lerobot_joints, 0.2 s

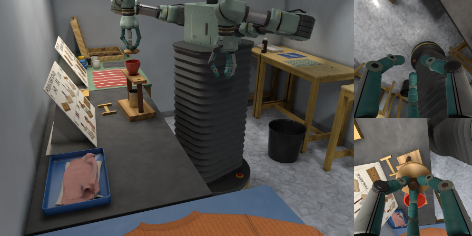R joints 102 29 -81 104 -121 127 94, 458 -111 308, -1 -1 -100, -47 88 0, 17, tips 0 -15 147, 15 9 147, -14 9 146. L joints 118 82 -100 123 -123 127 -38, 338 415 269, 0 0 -100, 81 -58 0, 36, tips 0 26 147, 23 -14 147, -22 -13 147. Torso joints 367. Base. Camera 1172 1219 607, -54 -73 -42, -80 60 -1
{"right_j1.pos": 102.0, "right_j2.pos": 29.1, "right_j3.pos": -81.5, "right_j4.pos": 104.0, "right_j5.pos": -121.0, "right_j6.pos": 126.9, "right_j7.pos": 93.8, "right_grip.pos": 12, "right_thumb_x.pos": 0.0, "right_thumb_y.pos": -14.9, "right_thumb_z.pos": 146.8, "right_index_x.pos": 14.9, "right_index_y.pos": 9.0, "right_index_z.pos": 146.5, "right_middle_x.pos": -14.0, "right_middle_y.pos": 8.5, "right_middle_z.pos": 146.0, "left_j1.pos": 117.7, "left_j2.pos": 82.0, "left_j3.pos": -100.5, "left_j4.pos": 123.5, "left_j5.pos": -122.9, "left_j6.pos": 127.4, "left_j7.pos": -38.4, "left_grip.pos": 26, "left_thumb_x.pos": 0.0, "left_thumb_y.pos": 25.9, "left_thumb_z.pos": 146.9, "left_index_x.pos": 22.7, "left_index_y.pos": -13.5, "left_index_z.pos": 146.5, "left_middle_x.pos": -22.5, "left_middle_y.pos": -13.3, "left_middle_z.pos": 146.9, "t1.pos": 367.2, "forward.pos": 0.0, "left.pos": 0.0, "turn_left.pos": 0.0}

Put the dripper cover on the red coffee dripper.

{"right_j1.pos": 105.3, "right_j2.pos": 18.6, "right_j3.pos": -82.7, "right_j4.pos": 90.4, "right_j5.pos": -120.8, "right_j6.pos": 127.3, "right_j7.pos": 91.3, "right_grip.pos": 1, "right_thumb_x.pos": 0.0, "right_thumb_y.pos": -7.6, "right_thumb_z.pos": 143.6, "right_index_x.pos": 4.9, "right_index_y.pos": 3.0, "right_index_z.pos": 141.5, "right_middle_x.pos": -5.7, "right_middle_y.pos": 3.5, "right_middle_z.pos": 141.9, "left_j1.pos": 117.7, "left_j2.pos": 82.0, "left_j3.pos": -100.5, "left_j4.pos": 123.5, "left_j5.pos": -122.8, "left_j6.pos": 127.4, "left_j7.pos": -38.4, "left_grip.pos": 25, "left_thumb_x.pos": 0.0, "left_thumb_y.pos": 25.9, "left_thumb_z.pos": 147.0, "left_index_x.pos": 22.5, "left_index_y.pos": -13.5, "left_index_z.pos": 146.6, "left_middle_x.pos": -22.4, "left_middle_y.pos": -13.3, "left_middle_z.pos": 146.9, "t1.pos": 367.2, "forward.pos": 0.1, "left.pos": 0.0, "turn_left.pos": 0.0}
